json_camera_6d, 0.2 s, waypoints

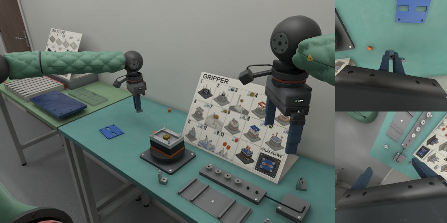R 253 48 605, 5 89 46, -3 -46 89, 110. L -133 -20 1191, 5 88 46, -43 -40 81, 11. Camera 1487, -5 -89 -46
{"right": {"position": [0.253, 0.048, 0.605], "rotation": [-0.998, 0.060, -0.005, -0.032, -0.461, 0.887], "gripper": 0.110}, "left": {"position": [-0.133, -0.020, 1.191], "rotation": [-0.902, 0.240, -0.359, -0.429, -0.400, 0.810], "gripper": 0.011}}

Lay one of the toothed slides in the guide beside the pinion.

{"right": {"position": [0.253, 0.048, 0.605], "rotation": [-0.998, 0.060, -0.005, -0.032, -0.461, 0.887], "gripper": 0.110}, "left": {"position": [-0.103, -0.010, 1.140], "rotation": [-0.866, 0.269, -0.422, -0.498, -0.372, 0.784], "gripper": 0.000}}
